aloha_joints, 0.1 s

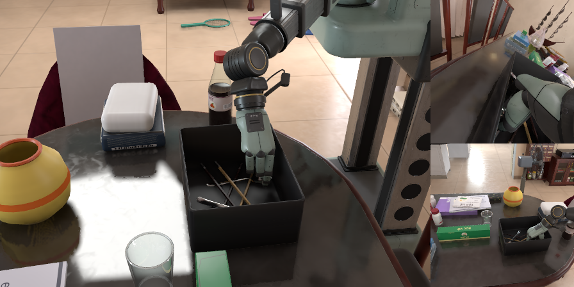R joints -50 76 93 51 31 -54 -52, 362 508 31, -8 -3 -100, 1 100 -3, 24, tips 15 20 125, 15 74 125, 6 43 74, -10 40 66. Torso joints 617. Camera 525 1231 613, -7 -82 -57, -100 9 0
[-0.864, 1.328, 0.093, 0.051, 0.545, -0.943, -0.909, 0.25, 0.015, 0.020, 0.125, 0.015, 0.074, 0.125, 0.006, 0.043, 0.074, -0.010, 0.040, 0.066, 0.617]

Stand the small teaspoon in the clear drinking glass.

[-0.862, 1.329, 0.094, 0.051, 0.547, -0.950, -0.918, 0.26, 0.015, 0.020, 0.125, 0.015, 0.074, 0.125, 0.006, 0.043, 0.075, -0.010, 0.040, 0.067, 0.617]
